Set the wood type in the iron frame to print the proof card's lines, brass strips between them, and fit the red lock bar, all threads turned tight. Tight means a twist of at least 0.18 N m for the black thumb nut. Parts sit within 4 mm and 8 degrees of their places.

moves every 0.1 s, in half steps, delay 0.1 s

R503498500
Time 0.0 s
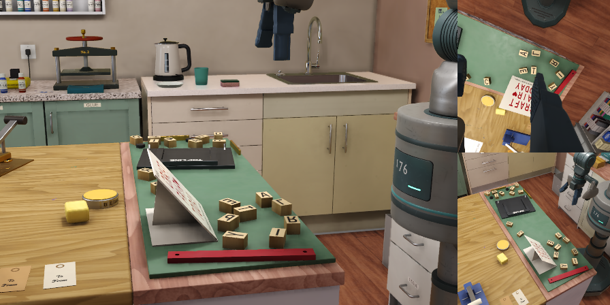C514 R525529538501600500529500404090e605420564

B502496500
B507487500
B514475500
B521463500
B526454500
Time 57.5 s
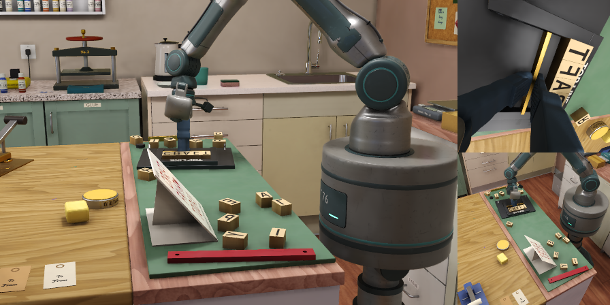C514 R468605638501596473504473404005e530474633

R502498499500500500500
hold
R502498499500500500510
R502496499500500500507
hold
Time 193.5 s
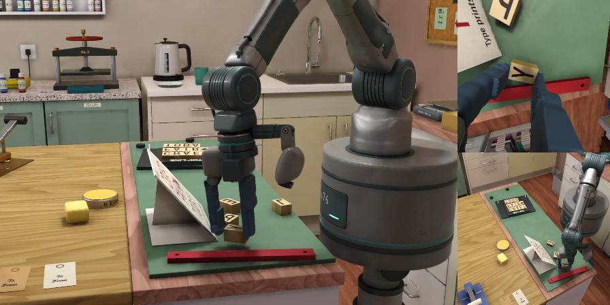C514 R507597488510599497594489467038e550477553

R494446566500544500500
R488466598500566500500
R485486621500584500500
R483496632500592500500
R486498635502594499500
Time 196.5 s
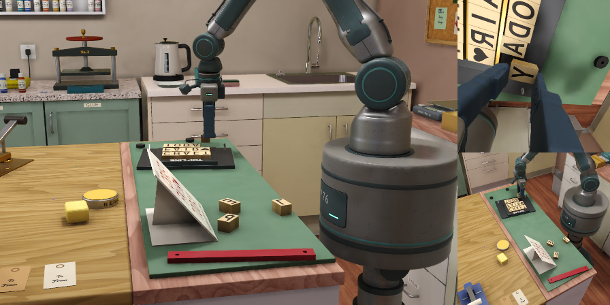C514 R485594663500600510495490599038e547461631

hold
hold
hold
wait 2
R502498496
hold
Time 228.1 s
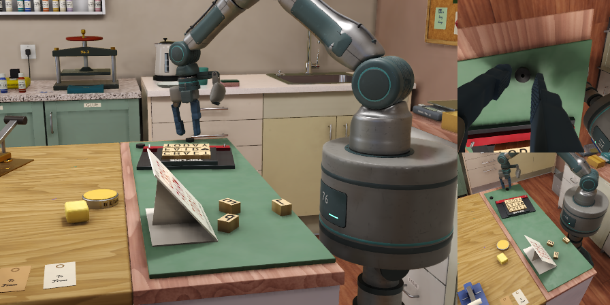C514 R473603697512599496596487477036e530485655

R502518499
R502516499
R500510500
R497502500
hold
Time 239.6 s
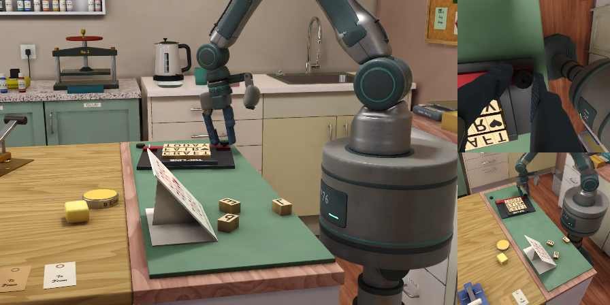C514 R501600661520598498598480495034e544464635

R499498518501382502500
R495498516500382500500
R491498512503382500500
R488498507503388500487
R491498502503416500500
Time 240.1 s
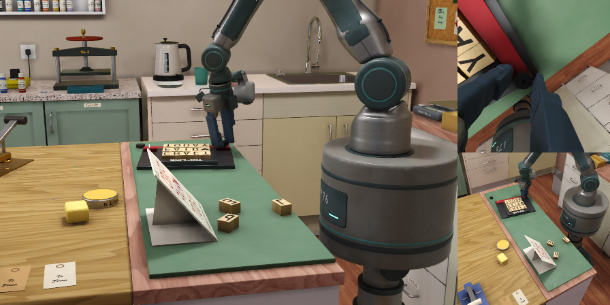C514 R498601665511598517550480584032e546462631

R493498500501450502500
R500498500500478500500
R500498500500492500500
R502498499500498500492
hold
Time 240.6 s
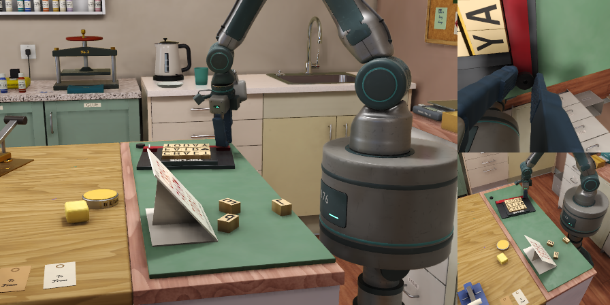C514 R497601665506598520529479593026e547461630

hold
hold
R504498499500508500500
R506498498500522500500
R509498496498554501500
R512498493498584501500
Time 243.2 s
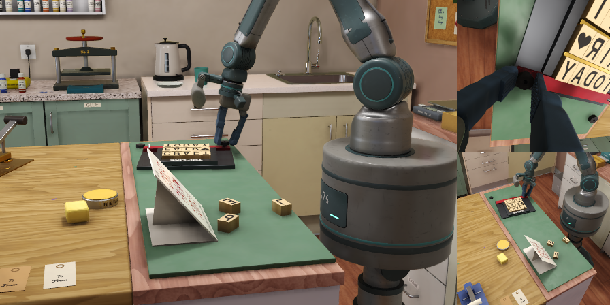C514 R492601662480598500402480503026e553459635

R503498510501576502500
R503498510500574500500
R504498509498574501500
R506498508500574503500
R508498507500574500500
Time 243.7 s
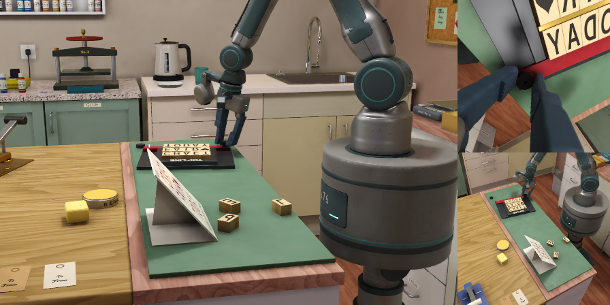C514 R493601664484598513427479565026e552459632

R509498506500580500500
R512498506500582500500
R508498504500564500500
R507498502500536500510
R504498502500516500507
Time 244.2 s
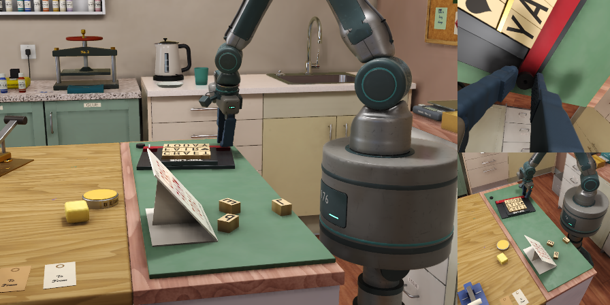C514 R495601665494598520477480595027e549460630

R503498500
hold
hold
R500496500500490500500
R498494504500480500500
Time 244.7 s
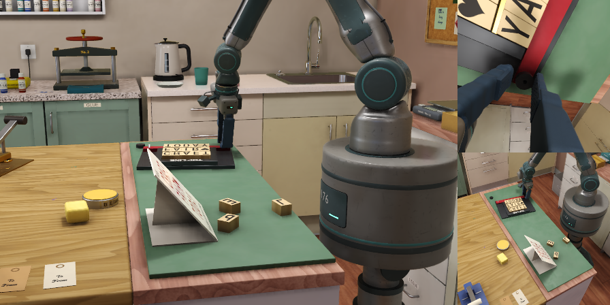C514 R495601666495598520476480595033e549460630

R496494501501452502500
R491496494501424502500
R491498492500416500500
R493498490500422500500
R494498489501424502500
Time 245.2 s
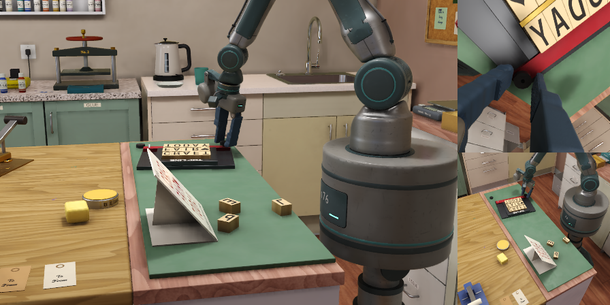C514 R493601665484598513426480565033e552459632

R496496488501424502500
R499496488501424502500
R499496488500424500500
R500498487500420500500
R502498486500412500500
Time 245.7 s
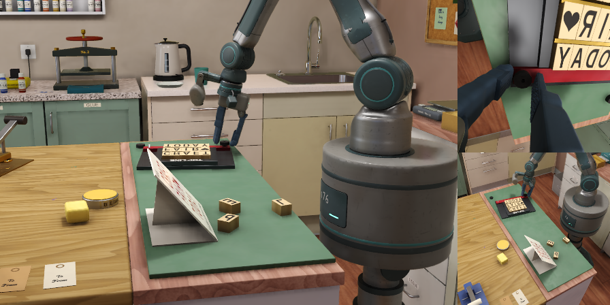C514 R491600662479598500402479501033e553459635

R505498484501406502500
R510498483501396502500
R512498483500386500500
R514498485500380500500
R518498487500380500500
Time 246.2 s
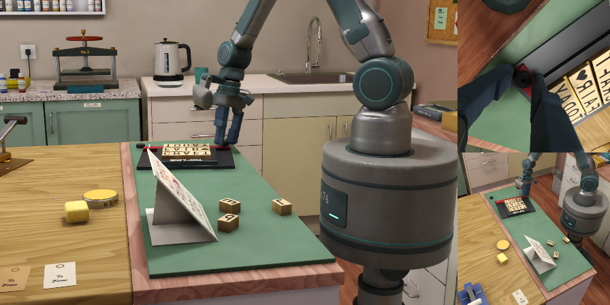C514 R493600658488598483445479419033e550462638

R521498492500380500500
R522496496501380502500
R521498502503380500500
R521498504502380499500
R519498508502380499500
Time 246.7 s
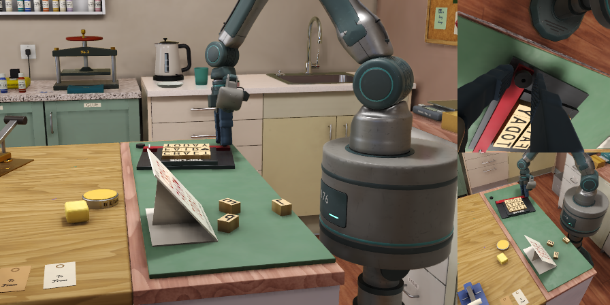C514 R498600658510598482548479415033e546464639

R516498511500382500500
R512498513502382499500
R510498517503382500500
R505498516501380502500
R500496517501380502500
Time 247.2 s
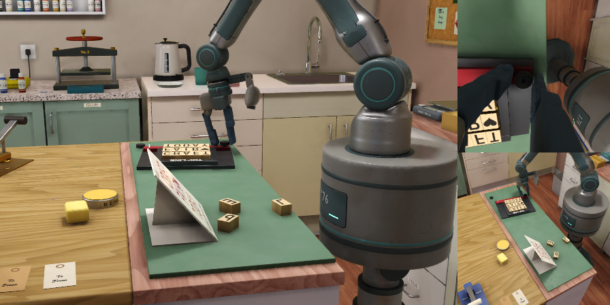C514 R501601662520598500598480505033e544464635

R496496518503382500500
R492496516503384500500
R490498510503390500500
R489500506503400500488
R493500500501430502500
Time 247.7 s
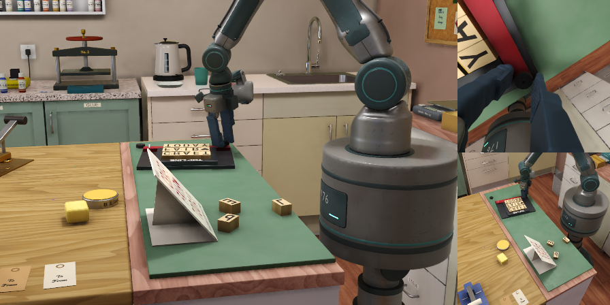C514 R498601666509598518545480587032e546462631

R496498498500462500500
R502496499500484500500
hold
R504496499500500500492
R504496499500502500500
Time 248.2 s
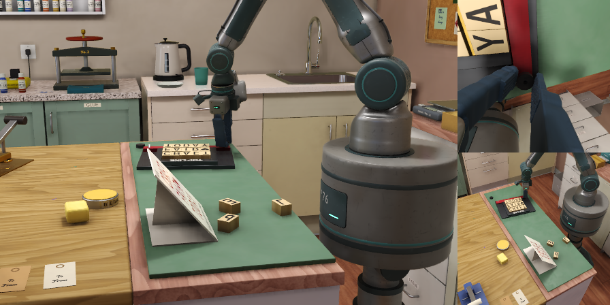C514 R497601665506598519528480594026e546461630

hold
R503496500500502500504
hold
hold
R504496499500510500500
R506496498500524500500
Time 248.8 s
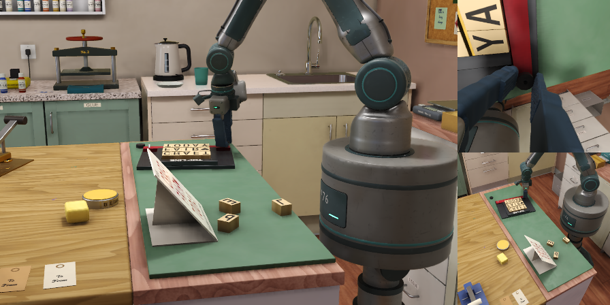C514 R497601665506598519529480593026e546462631

R509496496500554500500
R512496493500584500500
R514498489500604500500
R512498486498614501500
R510498483498618501500
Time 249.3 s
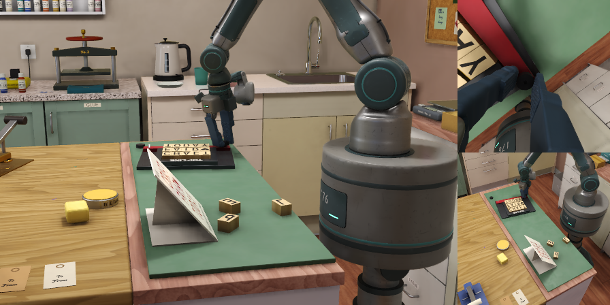C514 R499601664517598511581480554026e543464633

R507496482500620500500
R503496480500620500500
R498496481499620498500
R495496484497618500500
R492496486498618501500
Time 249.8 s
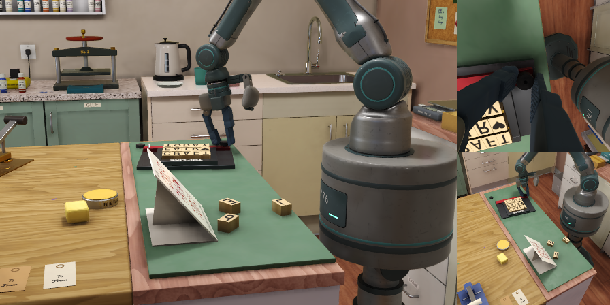C514 R500601660518598489585479451026e544465638

R489496488500618500500
R487496490499620498500
R485496494498620501500
R483496498498618501500
R484496502498618501500
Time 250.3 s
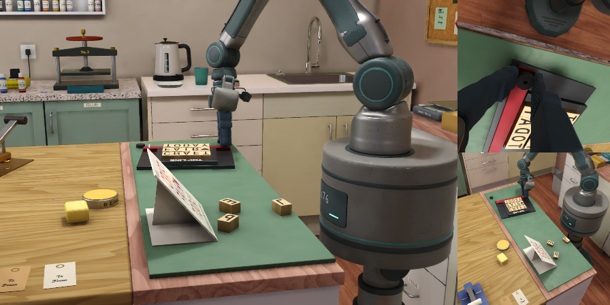C514 R496601658498598479494479402026e548463640

R485496504498618501500
R486496508498618501500
R488496511498618501500
R492498513500610500500
R495496514500600500500
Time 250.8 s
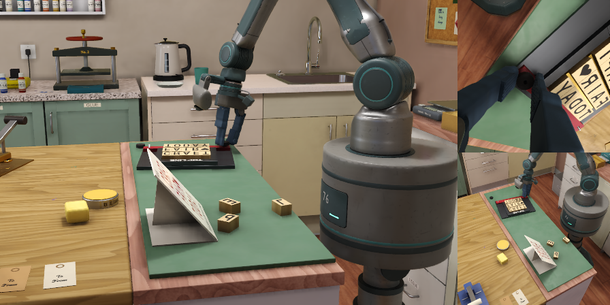C514 R493601660481598491410479461026e552460636

R498496511501590502500
R500496510501582502500
R503496510500576500500
R503496510498574501500
R504496509501572502500
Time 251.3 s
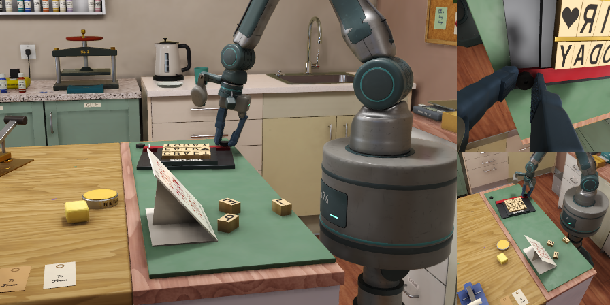C514 R493601663481598507409480537026e552459633

R506498508501572502500
R508498507500574500500
R510498507500580500500
R510498507500582500500
R508498504500564500500
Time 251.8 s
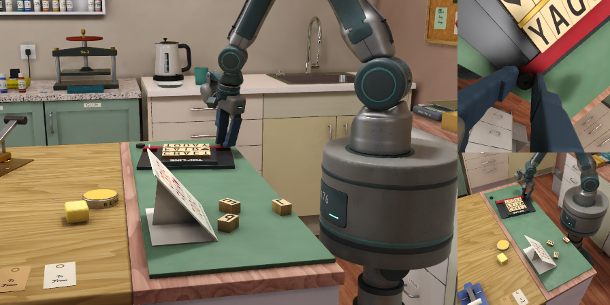C514 R494601665490598518455479587026e550460631

R507498502500538500510
R504498502500516500508
hold
hold
R502496499
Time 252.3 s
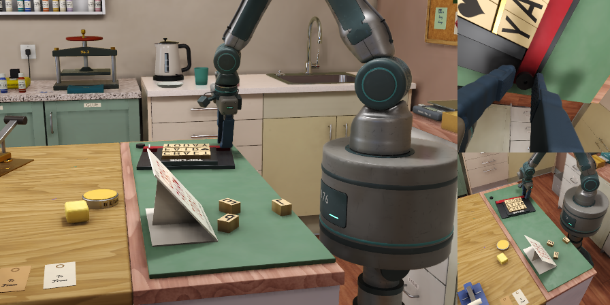C514 R495601666496598520479480596034e549460630

R500494500501492502500
R498494501501480502500
R494494499500452500500
R491496494500424500500
R491498492500416500500
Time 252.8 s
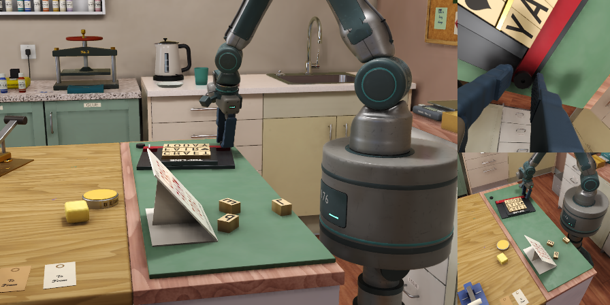C514 R494600666490598518455479587034e551459631

R496498491501420502500
R494496489501424502500
R494496489500424500500
R497498490500424500500
R499498488501424502500
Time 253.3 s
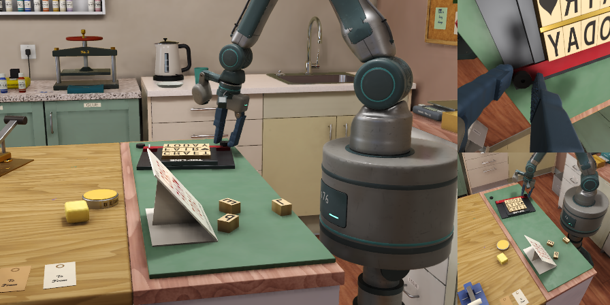C514 R492601663481598507409480536034e552459633

R501496484501420502500
R502496483500412500500
R504498485500406500500
R508498484500396500500
R512498483500386500500
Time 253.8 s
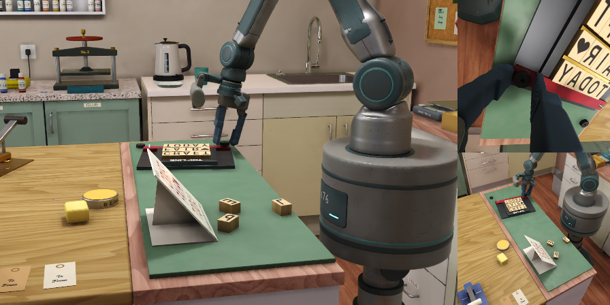C514 R492601660481598491411479460034e552460637

R516498485500380500500
R519498488500380500500
R520498493500380500500
R522498496501380502500
R523498501501380502500
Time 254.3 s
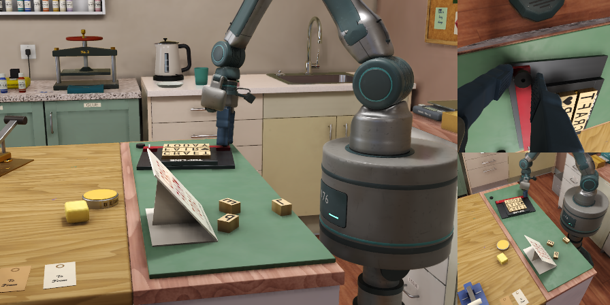C514 R496601657499598479496479402034e548463639

R521496504502380499500
R517498510502380499500
R514498512502382499500
R512498513502382499500
R509498516501382502500
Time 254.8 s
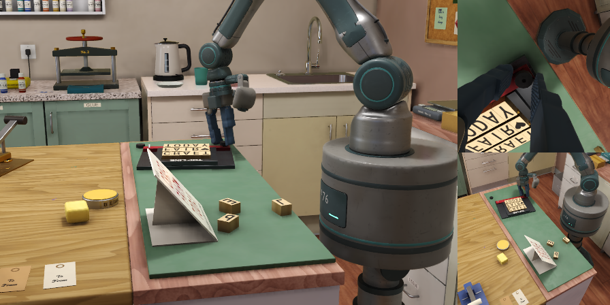C514 R500601660518598490586479453034e544465637

R505498516501382502500
R503496518503380500500
R498496517503380500500
R492498516503382500500
R490498510503390500500
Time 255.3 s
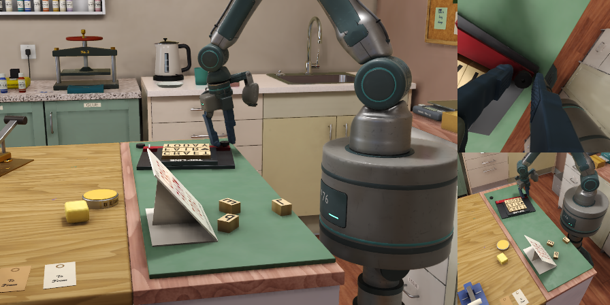C514 R500601664517598511580480556034e545463632

R488498504502402499488
R491498502500430500500
R497500500501462502500
R500498500501484502500
R503498500500496500494
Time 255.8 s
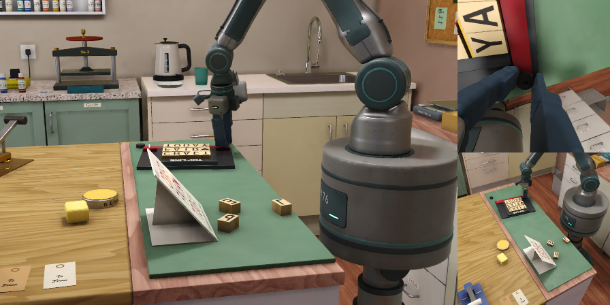C514 R497601665506598520529480593025e546461630

hold
hold
hold
hold
R506498501500510500500
R507498500500524500500
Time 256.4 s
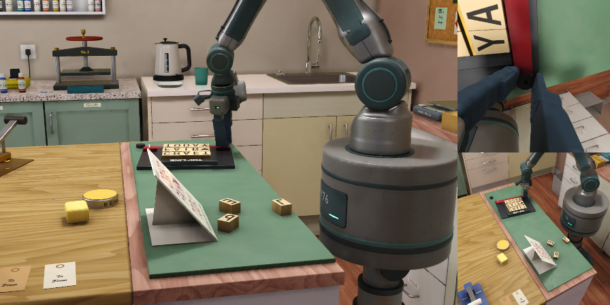C514 R497601665506598520530480593025e546462630

R510498497500556500500
R514498495498586501500
R516498491498606501500
R513498488500618500500
R511498484499622498500
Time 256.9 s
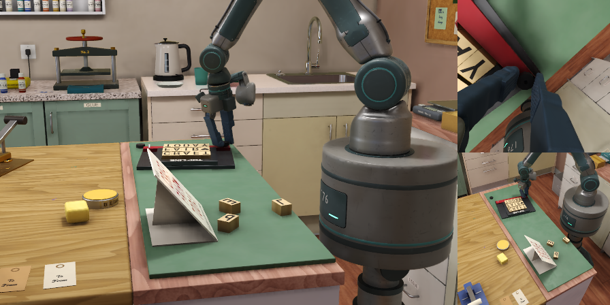C514 R499601664518598510586480546025e544464633

R507498482497622500500
R504498482497622500500
R501498482500622500500
R497498482500620500500
R492498483497620500500
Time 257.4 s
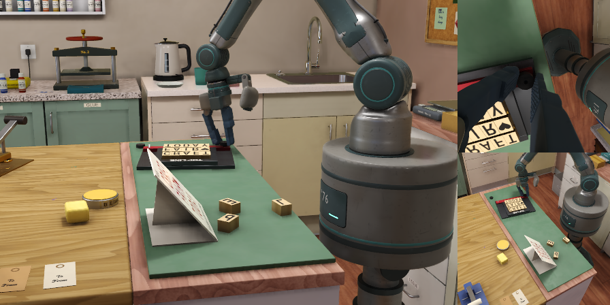C514 R499601660516598488579480443025e544465638

R489496486497620500500
R487496490497622500500
R485496494498620501500
R485496496498620501500
R484496499498620501500
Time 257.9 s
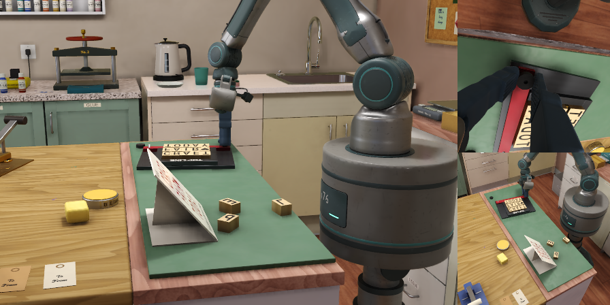C514 R496601658496598479484479404025e548463640

R485496504497620500500
R486496508497618500500
R487496510498618501500
R491496512500610500500
R494496512500600500500
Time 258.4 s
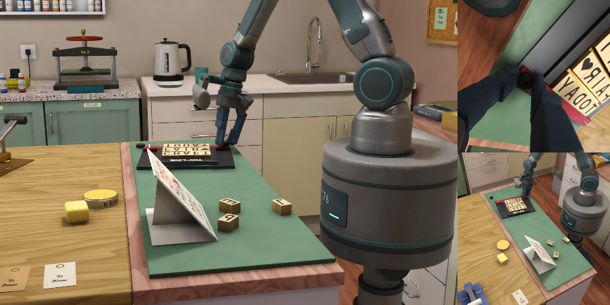C514 R493601660481598493407479469025e552460636

R497496512501592502500
R498496511501584502500
R500496510500576503500
R502496509500574503500
R503496510500574500500
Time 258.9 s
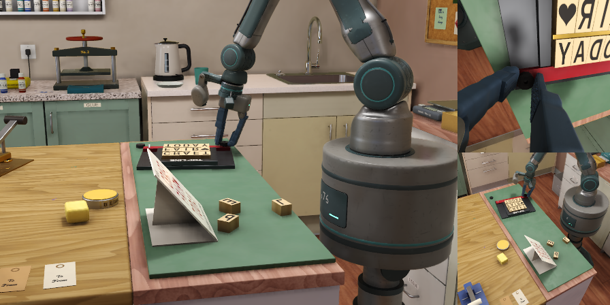C514 R493601663481598509412479543025e552459633

R504496509500574500500
R506496508500576500500
R509496508498580501500
R510496507498582501500
R509496506500564500500
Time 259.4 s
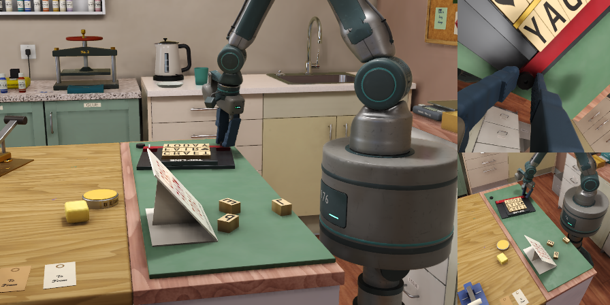C514 R495601665492598518462480590025e550460631

R505496504502538499510
R504496502500516500509
hold
hold
R502498499503498500500
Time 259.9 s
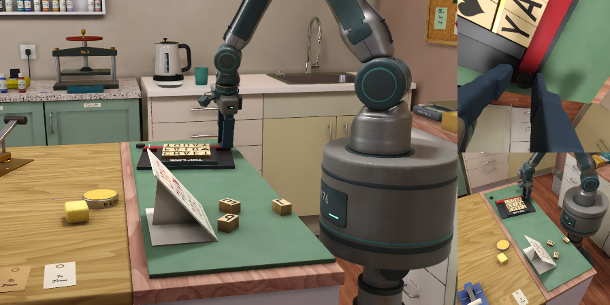C514 R495601666495598519479480596034e549460631

R498496501503488500500
R497494502500474500500
R494494499500450500500
R492496493500428500500
R493498490500418500500
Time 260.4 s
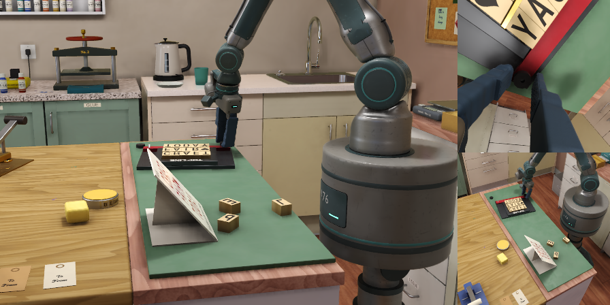C514 R494601665489598517447480582034e551459631

R494498492501420502500
R494496492501422502500
R494496489501424502500
R498496487500424500500
R499498486500422500500
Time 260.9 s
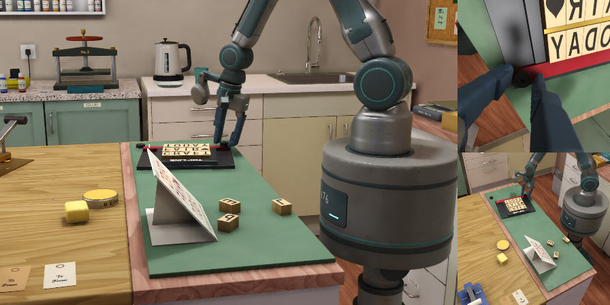C514 R492601663480598506406479527034e553459633

R500498487500420500500
R504498485500410500500
R505498484501400502500
R510498483501392502500
R512496483500384500500
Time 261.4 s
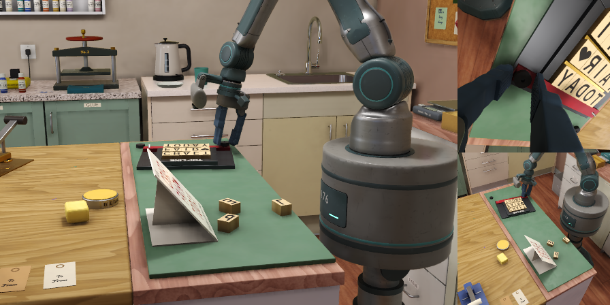C514 R492601659482598489418479447034e552460637

R516496485500380500500
R517498490500380500500
R521498494500380500500
R522498496500380500500
R523498501502382499500
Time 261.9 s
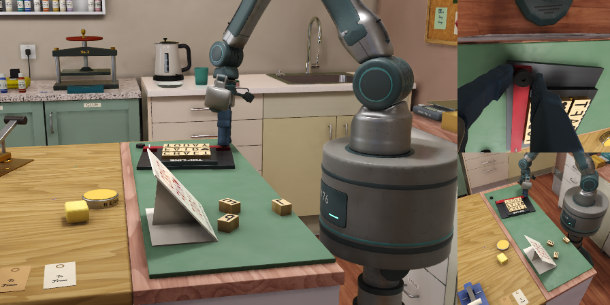C514 R497600657502598479511479403034e547464639

R519498506503382500500
R517498510501384502500
R512500513500388500486
R508500511502412499500
R503500508502444499500
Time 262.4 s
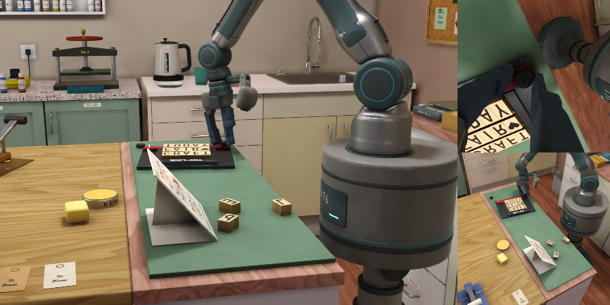C514 R500601660518598490588479458032e543465637

R501498502502472499500
hold
hold
R503498498500502503492
hold
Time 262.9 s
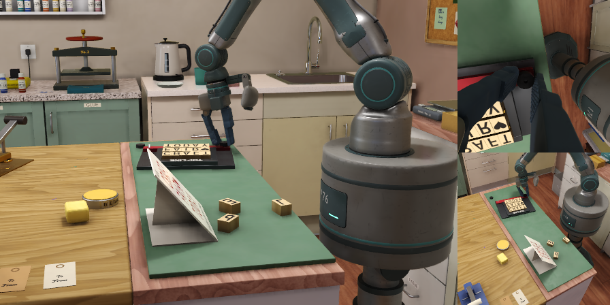C514 R500601661520598493593479469025e543465637

hold
R502498496500514500500
R502498493500532500500
R500498490500556500500
R497498490498580501500
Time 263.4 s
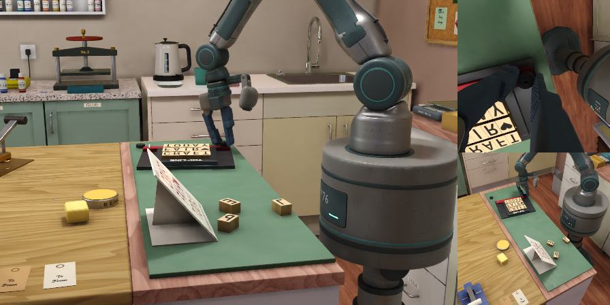C514 R499601660518598489583479449025e543465638

R494498489498602501500
R492498489498614501500
R488496491500620500504
R488496494499622498500
R486496498497622500500
